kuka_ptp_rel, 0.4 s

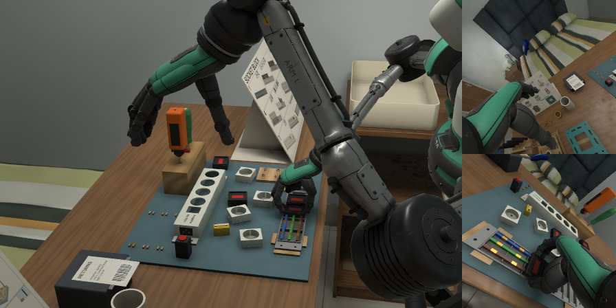R joints 62 72 -92 133 22 -62 80, 391 -203 37, 0 0 -100, 100 0 0, 44, tips 15 16 124, 24 75 125, 6 75 125, -10 43 56, -22 41 51. L joints 94 57 -44 98 72 -105 31, 496 299 462, 1 -1 -100, -100 0 -1, 96, tips 15 12 123, 21 -106 124, 4 -106 125, -13 -107 122, -28 -104 102. Torso joints 299. Base. Camera 287 948 775, 20 -87 -45, -98 -20 -3

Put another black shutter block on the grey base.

R: PTP_REL {A1 -0.09, A2 -0.18, A3 -0.03, A4 -0.16, A5 -0.13, A6 0.01, A7 0.08}
R: GRIP(30.9)
R: SET_thumb({thumb_x -3.9, thumb_y -29.8, thumb_z 7.5})
R: SET_index({index_x 1.5, index_y 13.4, index_z 3.0})
R: SET_middle({middle_x 0.6, middle_y 14.0, middle_z 4.4})
